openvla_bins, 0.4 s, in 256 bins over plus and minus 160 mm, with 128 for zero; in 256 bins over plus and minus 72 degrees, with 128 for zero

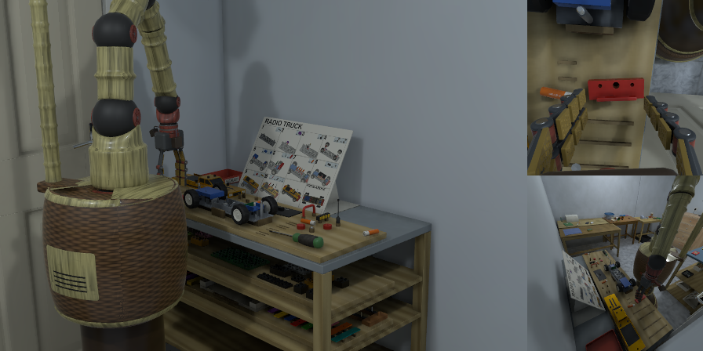R -314 24 2435, 2 97 24, -65 20 -74, 74. Camera 697, -1 -97 -25

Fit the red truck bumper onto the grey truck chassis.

128 148 131 128 128 128 143
